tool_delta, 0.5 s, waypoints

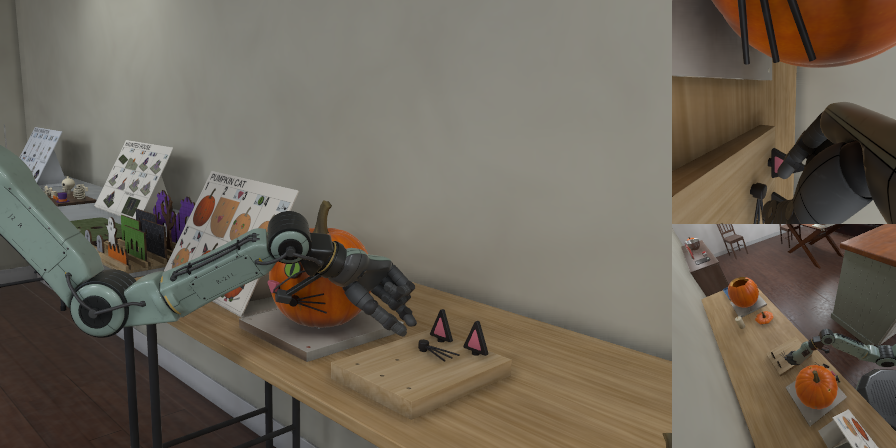R 122 413 1140, 68 66 -32, 43 -1 90, 15, tips 20 32 149, 20 81 150, 8 52 90, -13 49 80. Base. Camera 1244, 0 20 98, 100 -1 0

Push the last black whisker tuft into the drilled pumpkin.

R505508541500499502501t500500500i500500499m500500500r500500500 B500500500
